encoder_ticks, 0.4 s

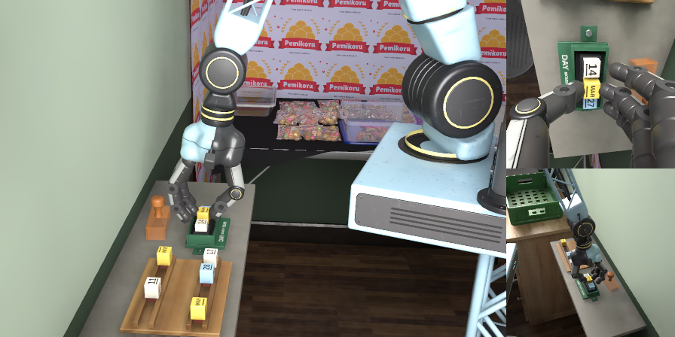R joints -33 19 -10 141 3 13 3, 463 168 60, 14 2 -99, 94 31 13, 16, tips 0 -19 176, 30 31 178, 0 20 180, -30 31 178. Torso joints 511. Camera -30 1165 599, 34 -86 -38, -93 -38 2
1673,2260,1937,3653,2086,2197,2080,16,0,-19,176,30,31,178,0,20,180,-30,31,178,511

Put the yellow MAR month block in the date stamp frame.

1673,2263,1938,3654,2087,2193,2080,1,0,-9,173,30,31,178,0,4,174,-30,31,178,511
